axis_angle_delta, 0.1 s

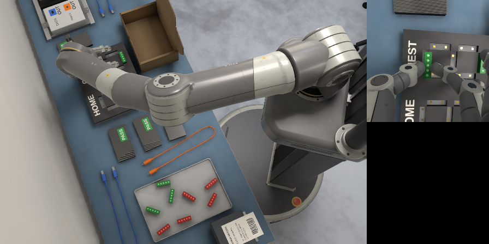R 773 -11 91, 19 -33 -92, -79 -62 6, 9, tips 0 -17 176, 30 95 176, 0 15 178, -30 98 175. Camera 285 505 1365, 8 -30 -95, -97 -25 0

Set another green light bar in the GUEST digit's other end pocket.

position: 0.6 -0.3 -1.3; rotation: 0.02 -0.73 -0.69 0.8; gripper: 0.0; thumb: 0.0 0.8 -0.3; index: 0.0 0.0 0.0; middle: 0.0 -1.1 -0.4; ring: 0.0 0.0 0.0
